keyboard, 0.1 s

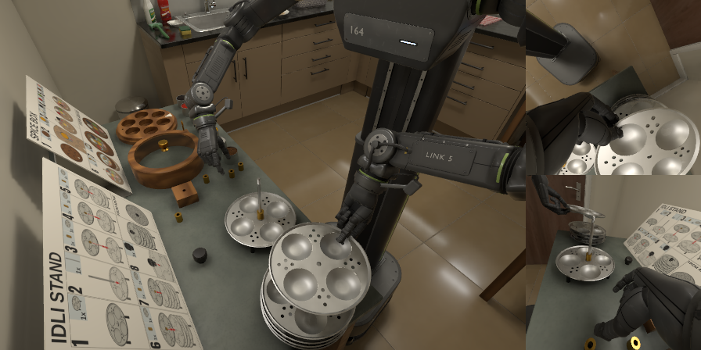R -124 544 661, 40 92 -5, -14 1 -99, 38, tips 13 5 105, 12 74 105, 5 36 62, -9 34 55, -18 33 50. L 149 499 359, -68 39 -63, -29 -92 -26, 0, tips 13 -34 104, 19 -45 105, 4 -43 104, -8 -32 49, -18 -35 43. Base. Camera 632, -2 67 75, 100 2 0

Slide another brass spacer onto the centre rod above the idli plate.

R> a1 f6 w7 q1 x1
